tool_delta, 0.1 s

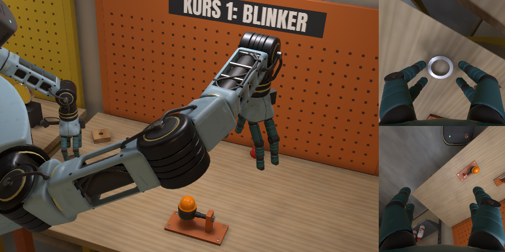R 143 638 909, 0 100 0, -50 0 86, 112, tips 19 -66 131, 19 66 131, -19 66 131, -19 -66 131. L -368 1027 1412, 0 100 0, -9 0 100, 59, tips 19 38 131, 19 -37 131, -19 -37 131, -19 37 131. Base. Camera 1067, 1 55 84, 100 -2 0

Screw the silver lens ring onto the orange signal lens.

R500500500500500500500 L500499507500500500499t499500500i500500500m500499500r500500500 B500500500
